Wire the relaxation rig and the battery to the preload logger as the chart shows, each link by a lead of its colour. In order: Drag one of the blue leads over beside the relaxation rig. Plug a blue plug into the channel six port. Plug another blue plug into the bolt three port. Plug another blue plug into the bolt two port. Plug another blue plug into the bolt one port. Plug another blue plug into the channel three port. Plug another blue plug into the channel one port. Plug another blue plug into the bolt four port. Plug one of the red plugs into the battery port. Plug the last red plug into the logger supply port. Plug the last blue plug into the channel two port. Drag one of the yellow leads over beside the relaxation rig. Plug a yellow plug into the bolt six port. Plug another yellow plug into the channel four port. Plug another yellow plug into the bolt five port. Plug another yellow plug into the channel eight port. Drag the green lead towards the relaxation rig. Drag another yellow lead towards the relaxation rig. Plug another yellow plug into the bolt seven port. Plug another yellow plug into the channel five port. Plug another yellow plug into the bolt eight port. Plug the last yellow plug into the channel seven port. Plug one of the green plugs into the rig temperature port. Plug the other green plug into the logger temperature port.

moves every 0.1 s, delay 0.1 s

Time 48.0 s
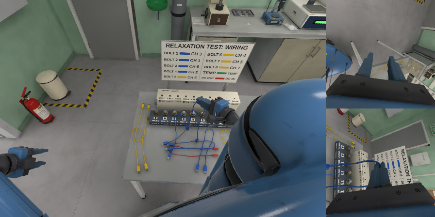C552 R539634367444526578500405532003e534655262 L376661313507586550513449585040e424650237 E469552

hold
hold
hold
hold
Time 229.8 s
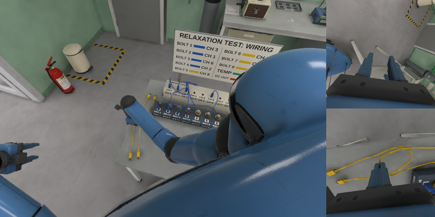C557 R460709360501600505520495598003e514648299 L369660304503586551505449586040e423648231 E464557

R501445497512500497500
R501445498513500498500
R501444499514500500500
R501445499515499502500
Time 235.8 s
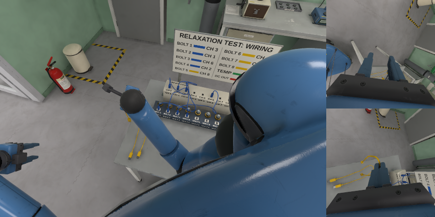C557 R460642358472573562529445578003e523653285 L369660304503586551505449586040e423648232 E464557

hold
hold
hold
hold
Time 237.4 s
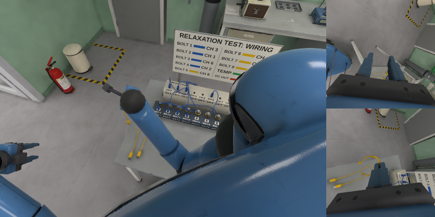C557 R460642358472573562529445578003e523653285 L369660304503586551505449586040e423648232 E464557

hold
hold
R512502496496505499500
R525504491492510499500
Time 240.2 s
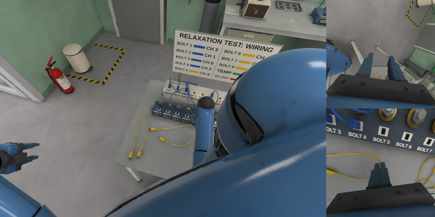C557 R551710352500600498600500509003e536654274 L369660304503586551505449586040e423648232 E464557

R516527502
R509520502501500499521
R504511501
hold
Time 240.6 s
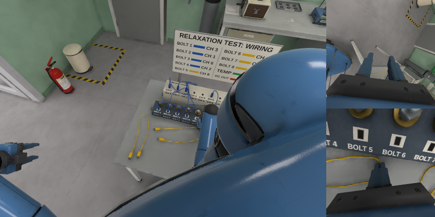C557 R559723352500600500600500507003e536654276 L369660304503586551505449586040e423648232 E464557

hold
hold
hold
hold
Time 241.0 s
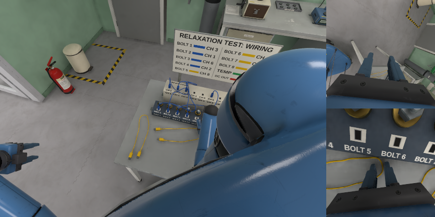C557 R559724352500600500600500507024e537654276 L369660304503586551505449586040e423648232 E464557

hold
R500488500
R500473500
R500458500
R499449500500500501512
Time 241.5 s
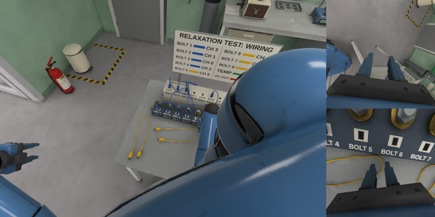C557 R559720352500600500600500507024e536654275 L369660304503586551505449586040e423648231 E464557

R493449497501494503500
R485456493503486507500
R476474490505477511500
R470492489506471513500
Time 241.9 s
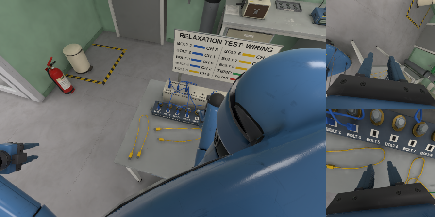C557 R555697351495600503598504517036e536654274 L369660304503586551505449586040e423648231 E464557

R466503489507470514500
R465508491508470515500
R465511492508470517500
R465512493508471518500
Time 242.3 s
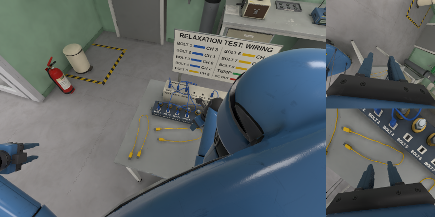C557 R541696347473596507579518559036e534654268 L369660304503586551505449586040e423648232 E464557

R465514493509472518500
R465515492510473519500
R466517492513475520500
R467519493515477520500
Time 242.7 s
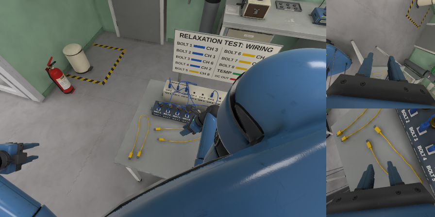C557 R526702343446584501540524588036e533654266 L369660304503586551505449586040e423648231 E464557

R471519495516482519500
R477517497515488516500
R483513497512492512500
R488509498509495509500
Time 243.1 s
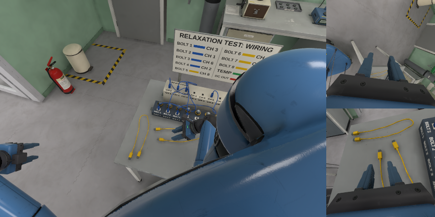C557 R513711341425566501508508599036e533654267 L369660304503586551505449586040e423648232 E464557

R494505499505498505500
R499502499502499501500
R500500500
hold
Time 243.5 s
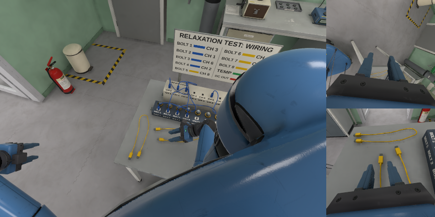C557 R510713341420559502503500600036e533654267 L369660304503586551505449586040e423648232 E464557

R498501500500501500495
R489507500500501502500
R479514500500500503500
R477516500
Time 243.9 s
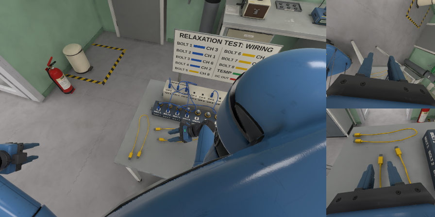C557 R508714341420559503504500600036e534654267 L369660304503586551505449586040e423648232 E464557

R479515500
R484512500
R489508500
R495504500
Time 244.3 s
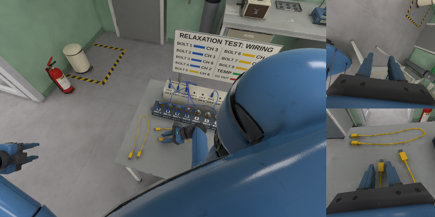C557 R498721341418557503503500600031e535654268 L369660304503586551505449586040e423648231 E464557

hold
hold
R500500500500500500469
hold
hold
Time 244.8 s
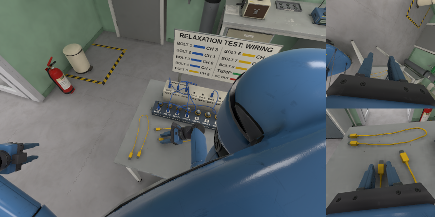C557 R497722341418557503503500600031e535654268 L369660304503586551505449586040e423648232 E464557

hold
hold
hold
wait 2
R500487500
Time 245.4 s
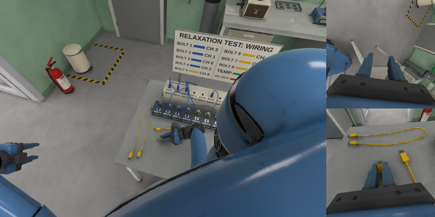C557 R497722341418557503503500600015e535654268 L369660304503586551505449586040e423648232 E464557

R503473501499500499500
R518465504499499490500
R534463508498497480500
R545465509498498473500
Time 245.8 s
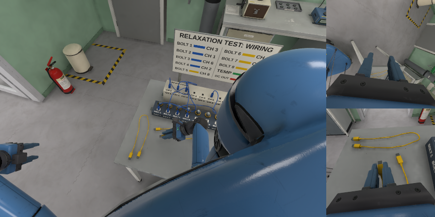C557 R502710342425566501502500600015e535653265 L369660304503586551505449586040e423648232 E464557

R551468509500501471500
R554471507502503470500
R555472505502504469500
R554472505503505469500
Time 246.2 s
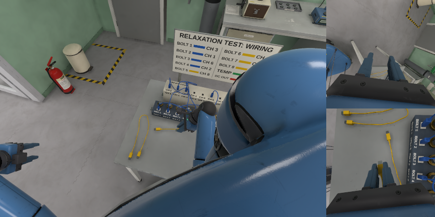C557 R525696345460592503505498600015e534653265 L369660304503586551505449586040e423648231 E464557

R554473508503506469500
R554476515502507470500
R552482522501508472500
R547495531497508472500
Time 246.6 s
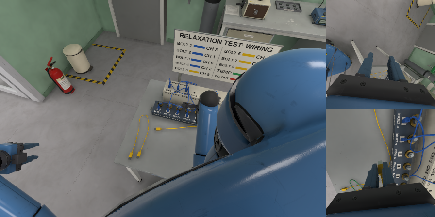C557 R548685351504600509513491599015e535654270 L369660304503586551505449586040e423648232 E464557

R541509536493509473500
R530523533490509475500
R519534527489508478500
R511536519491506483500
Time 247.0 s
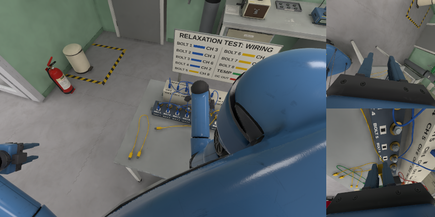C557 R564692364542591493523496597015e537653287 L369660304503586551505449586040e423648231 E464557

R506533512494503489500
R503528505497501494500
R501522500
R500512499
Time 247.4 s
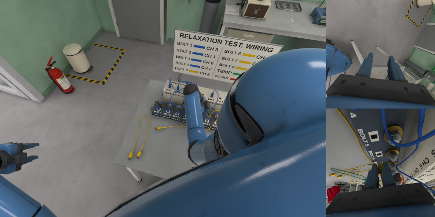C557 R567705368554582484528501596015e536651298 L369660304503586551505449586040e423648231 E464557

hold
hold
hold
R499501501
R498503501
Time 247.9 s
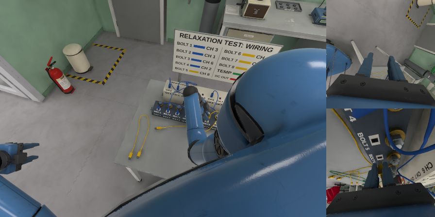C557 R566707368554583484528500596015e536651298 L369660304503586551505449586040e423648231 E464557

R498505501
R499505500501499501500
R500505500
R500505500500500500500
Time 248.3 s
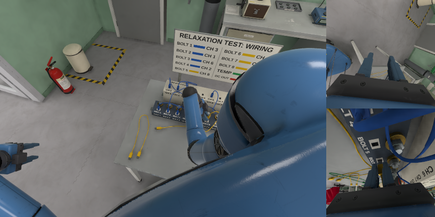C557 R566709368553583485527500596015e536651298 L369660304503586551505449586040e423648231 E464557

R500505500
R499506500
R500507500
R500507500
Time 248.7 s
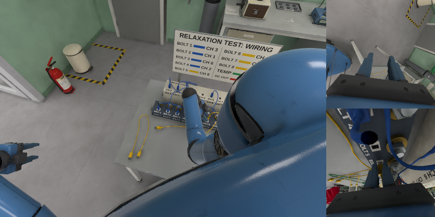C557 R566712369554583485527500596015e536651299 L369660304503586551505449586040e423648232 E464557

R500508500
R500510500
R500511500
R500509500
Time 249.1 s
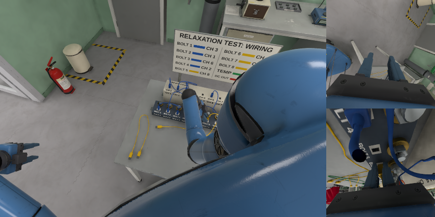C557 R566713369555582485527500596015e536651300 L369660304503586551505449586040e424648232 E464557

R500506500
R500504500
R500501500
R500499500
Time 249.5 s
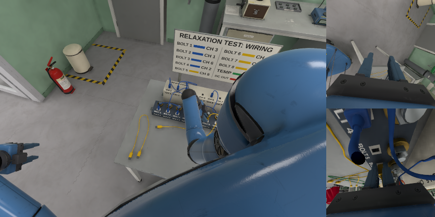C557 R566713369555582485527500596015e536651300 L369660304503586551505449586040e423648232 E464557

R500497500
hold
hold
R499499501500500500513
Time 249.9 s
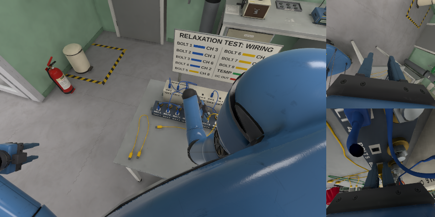C557 R566713368553583485527500596015e536651298 L369660304503586551505449586040e423648231 E464557

R499500501
hold
hold
R499501501
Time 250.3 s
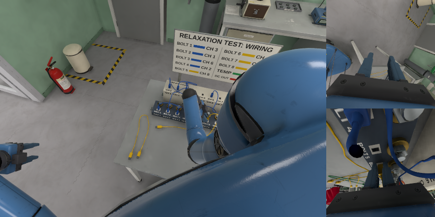C557 R566713369553583484527500596020e536651299 L369660304503586551505449586040e423648232 E464557

hold
R500501503
hold
hold
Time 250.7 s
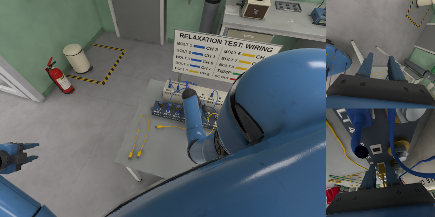C557 R566713369553583484528501596027e536651300 L369660304503586551505449586040e423648232 E464557

R494489505
R487476507
R481463502502498504500
R477455495506496510508
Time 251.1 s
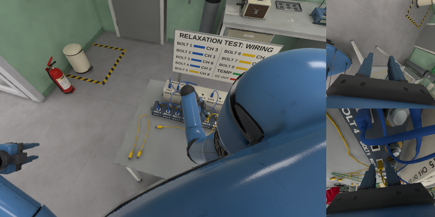C557 R562706370553584485527500596028e535651299 L369660304503586551505449586040e423648231 E464557

R476456485509494516500
R477461477511492520500
R472472470511491525500
R463484467509490529500
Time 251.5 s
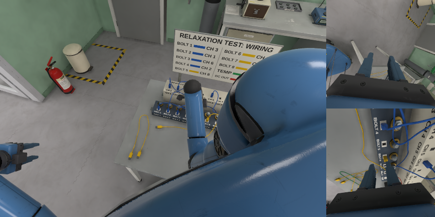C557 R551687363530595503518491598035e536653287 L369660304503586551505449586040e423648232 E464557

R456503476502489532500
R451520488495489534500
R451530500492489535500
R454535508492490536500
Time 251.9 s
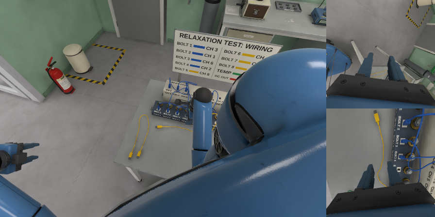C557 R531691355481598505505496600036e536654275 L369660304503586551505449586040e423648232 E464557

R457538512494491536500
R461536513496494534500
R469530512499497529500
R477524510501499523500
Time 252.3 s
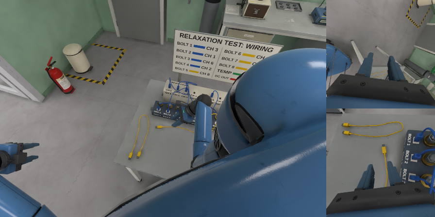C557 R512706360435576493492503600036e537654284 L369660304503586551505449586040e423648231 E464557

R483517507501500516500
R489512504501501510500
R495506502501501505500
R499502501
